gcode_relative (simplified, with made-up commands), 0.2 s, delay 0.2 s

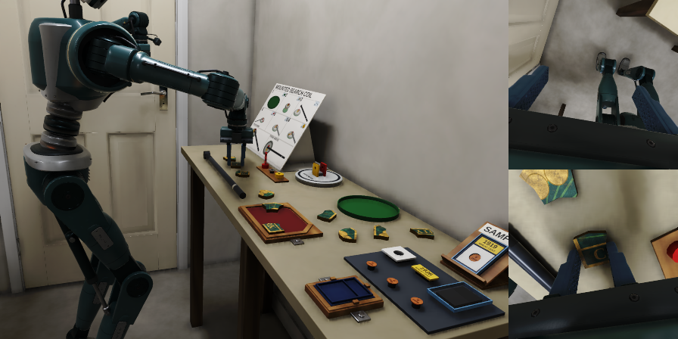R 475 -208 18, 0 0 -100, 84 -54 0, 35. L 317 281 277, 1 1 -100, 0 -100 -1, 110. Base. Camera -241 -1322 392, 56 78 -29, 82 -57 5

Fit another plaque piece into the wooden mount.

T1 G91 G1 X-8.7 Y-18.0 Z36.1 A0.0 B0.0 C-3.8 S29.1
